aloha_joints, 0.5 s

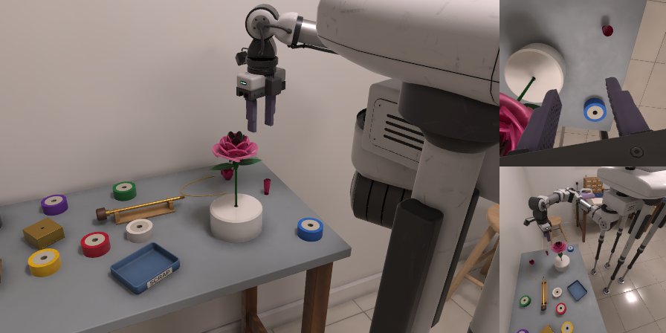R joints 72 103 -73 111 -71 100 -144, 660 -109 224, 0 0 -100, 11 -99 0, 46. Torso joints 599. Base. Camera -34 492 588, 69 -56 -46, -63 -78 1
[1.264, 1.806, -1.280, 1.941, -1.244, 1.747, -2.511, 0.42, 0.599, 0.000, 0.000, 0.000]

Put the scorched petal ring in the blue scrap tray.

[1.174, 1.922, -1.143, 1.971, -1.063, 1.796, -2.325, 0.43, 0.599, 0.000, 0.000, 0.000]
